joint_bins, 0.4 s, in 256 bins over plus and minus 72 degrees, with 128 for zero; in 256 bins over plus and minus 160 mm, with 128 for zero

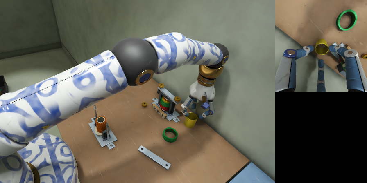R joints 7 66 16 44 -16 72 -101, 696 -13 926, -1 0 -100, -27 96 0, 49, tips 0 -32 147, 28 16 146, -28 16 147. Torso joints 582. Base. Camera 208 -292 1430, 45 63 -64, 84 -54 6

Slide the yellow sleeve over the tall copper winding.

128 128 128 128 128 128 128 87 128 128 128 128 128 128 128 128 128 128 128 128 128
